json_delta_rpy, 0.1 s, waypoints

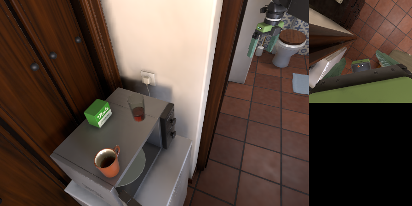R 792 -144 365, 2 2 -100, 3 -100 -2, 110. Camera 166 594 853, 70 -18 -69, -33 -94 -8

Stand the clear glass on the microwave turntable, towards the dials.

{"arm": {"position": {"x": -63.5, "y": 85.8, "z": 4.7}, "rotation": {"roll": 6.7, "pitch": -5.7, "yaw": 7.5}}}
